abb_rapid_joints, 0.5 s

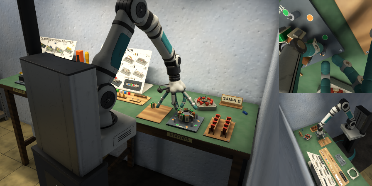R joints 3 26 111 -17 43 -1, 557 -78 60, 0 -21 -98, 98 18 -3, 25, tips 0 -20 146, 107 -34 135, 12 16 146, -12 17 146, -108 -35 134. Torso joints 630. Base. Camera -477 -632 644, 72 57 -40, 62 -78 0
MoveAbsJ [3.2,26.3,110.7,-17.3,43.4,-0.9], vmax, fine, tool0;
g_MoveTo 25.3;
Set_thumb [0.0,-20.4,146.0];
Set_index [106.6,-34.3,134.6];
Set_middle [11.7,16.5,146.3];
Set_ring [-12.3,17.5,146.4];
Set_little [-107.8,-34.9,133.7];
Set_torso [629.8];
Set_base [0.0,0.0,0.0];

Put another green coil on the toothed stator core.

MoveAbsJ [4.8,26.0,110.6,-17.2,43.3,-2.7], vmax, fine, tool0;
g_MoveTo 25.6;
Set_thumb [0.0,-20.1,146.0];
Set_index [112.8,-36.7,129.6];
Set_middle [12.2,16.8,146.4];
Set_ring [-12.4,17.3,146.4];
Set_little [-113.6,-36.8,128.4];
Set_base [-0.1,0.1,0.0];
